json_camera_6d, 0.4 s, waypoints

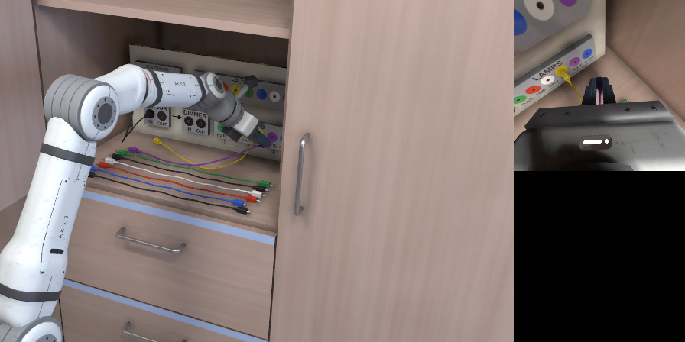R 16 -73 1463, 58 45 68, 57 38 -73, 11. Base. Camera 655, 5 -90 -43
{"arm": {"position": [0.016, -0.073, 1.463], "rotation": [0.587, -0.809, 0.036, 0.568, 0.379, -0.730], "gripper": 0.011}, "base": [0.000, 0.000, 0.000]}

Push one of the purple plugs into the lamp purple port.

{"arm": {"position": [0.016, -0.078, 1.480], "rotation": [0.399, -0.895, 0.198, 0.839, 0.270, -0.473], "gripper": 0.000}, "base": [0.000, 0.000, 0.000]}
